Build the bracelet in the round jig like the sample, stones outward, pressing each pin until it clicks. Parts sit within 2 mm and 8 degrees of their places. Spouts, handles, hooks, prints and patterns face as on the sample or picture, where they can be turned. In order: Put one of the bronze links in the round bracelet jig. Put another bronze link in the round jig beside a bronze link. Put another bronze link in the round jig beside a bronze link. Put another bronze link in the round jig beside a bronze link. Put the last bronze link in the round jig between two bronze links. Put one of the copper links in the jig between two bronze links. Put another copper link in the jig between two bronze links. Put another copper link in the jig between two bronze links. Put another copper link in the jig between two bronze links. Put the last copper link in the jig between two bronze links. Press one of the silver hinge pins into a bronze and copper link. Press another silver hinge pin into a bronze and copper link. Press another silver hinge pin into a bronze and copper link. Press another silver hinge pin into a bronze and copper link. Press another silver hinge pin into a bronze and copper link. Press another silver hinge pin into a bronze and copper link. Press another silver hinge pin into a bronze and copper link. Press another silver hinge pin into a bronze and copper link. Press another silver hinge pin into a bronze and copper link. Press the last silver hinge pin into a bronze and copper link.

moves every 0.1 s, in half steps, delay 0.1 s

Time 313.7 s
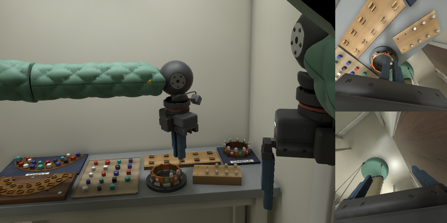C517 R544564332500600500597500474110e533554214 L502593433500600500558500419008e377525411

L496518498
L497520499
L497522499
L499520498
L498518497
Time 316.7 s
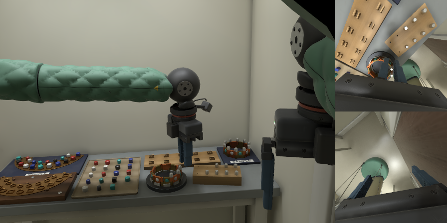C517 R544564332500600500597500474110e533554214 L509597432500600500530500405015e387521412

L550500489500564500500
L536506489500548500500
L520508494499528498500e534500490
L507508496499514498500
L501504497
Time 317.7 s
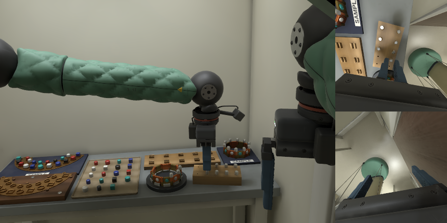C517 R544564332500600500597500474110e533554214 L520599429500600500485500401015e397519412

hold
L497502499
L499506498
L498512497
L498514497
L497512499
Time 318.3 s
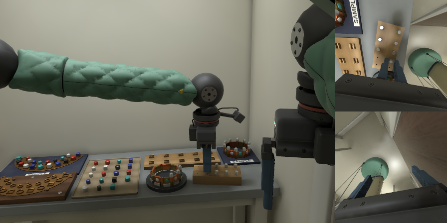C517 R544564332500600500597500474110e533554214 L520601429500600500485500401015e397519412

L499504498
L497500499
hold
L497498499502500499485
hold
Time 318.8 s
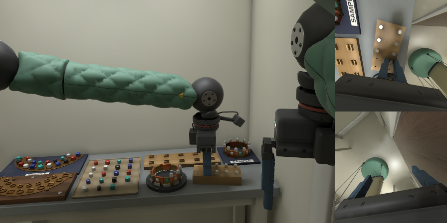C517 R544564332500600500597500474110e533554214 L520603429500600500485500401015e398520411

L496498498500500500500
hold
hold
L499496498
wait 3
L497486499
L496474498
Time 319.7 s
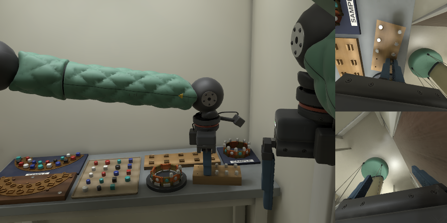C517 R544564332500600500597500474110e533554214 L520603429500600500485500401008e398520411

L493454500500502500500
L484440505500508500500
L462442518500518500500
L436460527500530500500
L422476534500536500500
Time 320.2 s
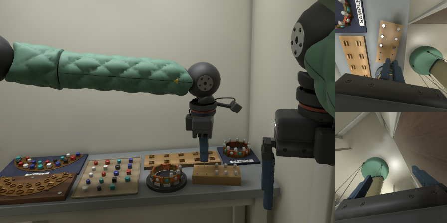C517 R544564332500600500597500474110e533554214 L516593431500600500479500402008e392515416

L422490534500536500500
L440502525498528501500
L460508516498520501500
L480508506
L491504501
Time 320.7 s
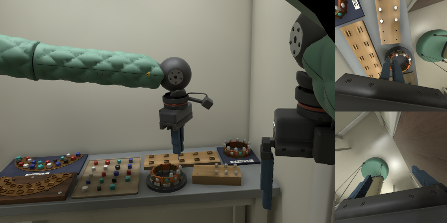C517 R544564332500600500597500474110e533554214 L500591438500600500454500411008e378510421

hold
hold
hold
hold
hold
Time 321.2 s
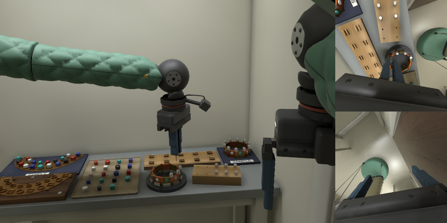C517 R544564332500600500597500474110e533554214 L499592439500600500453500412008e377510421

hold
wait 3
L497498499
L500500500
L500506500
L499512498
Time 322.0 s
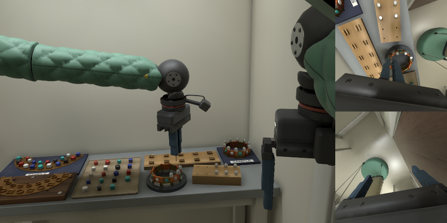C517 R544564332500600500597500474110e533554214 L499593439500600500453500412008e377510421

L499518498502502499500
L499520498
L497520499e512518490
L497520499
L496520498
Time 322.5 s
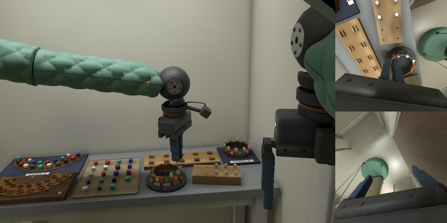C517 R544564332500600500597500474110e533554214 L500597439500600500452500412008e378513419

L496520498
L497518499
L497518499
hold
L497510499
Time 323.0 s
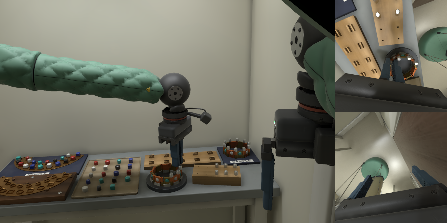C517 R544564331500600500597500474110e533554214 L500601439500600500452500412008e379515418

hold
hold
hold
L496506498
L496504498
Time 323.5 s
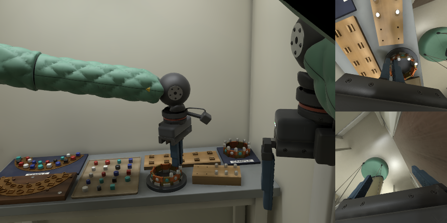C517 R544564331500600500597500474110e533554214 L500601439500600500452500412008e379515418

L496500498
L497498499500500500510
L497498499500500500507
hold
hold
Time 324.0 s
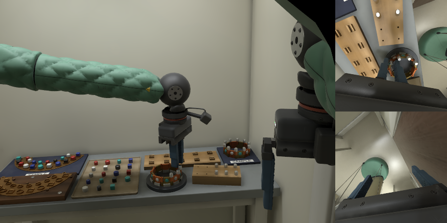C517 R544564332500600500597500474110e533554214 L500601439500600500452500412018e379515418

hold
hold
L499488498500498500500
L503478498
L521474499500492500500
L543478496500484500500
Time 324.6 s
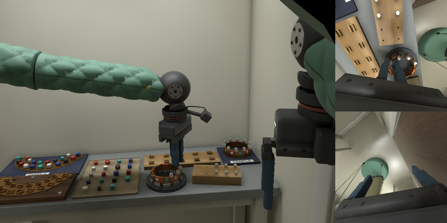C517 R544564332500600500597500474110e533554214 L500599439500600500453500412015e379514419

L572486494500474500500
L589492494500468500500
L592496495500466500500
L579500496502472499500
L554504496502480499500
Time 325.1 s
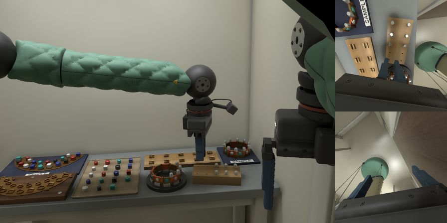C517 R544564332500600500597500474110e533554214 L519597439499600500474499403015e397514415

L534510497502486499500
L512508500
L503504498
hold
hold
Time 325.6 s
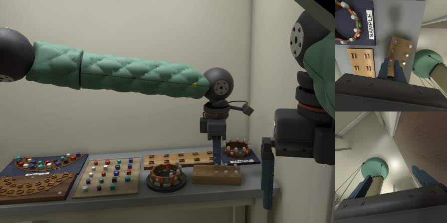C517 R544564332500600500597500474110e533554214 L528599438500600500485500401015e407515412

hold
hold
hold
hold
hold
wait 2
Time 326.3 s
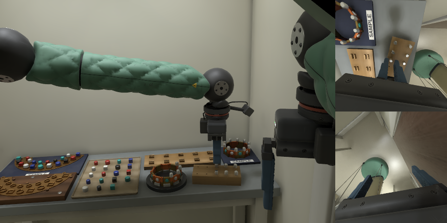C517 R544564332500600500597500474110e533554214 L528599438500600500485500401015e407515412

L497496499
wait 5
L496502498
L494506499
L494512499
L496516498
L498512497
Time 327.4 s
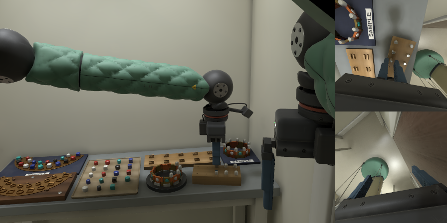C517 R544564332500600500597500474110e533554214 L527601438500600500485500401015e407516411

L499506498
hold
hold
L496496498500500500485
hold
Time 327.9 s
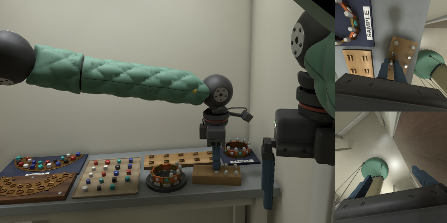C517 R544564332500600500597500474110e533554214 L527604438500600500485500401015e408516410

hold
hold
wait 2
L499486498
L497474499
L493454500
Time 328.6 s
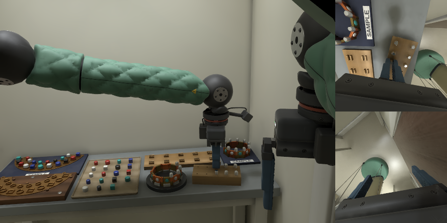C517 R544564332500600500597500474110e533554214 L527603438500600500485500401008e407516411

L483440499e484488513
L457444504
L429460505
L405476512
L392488513
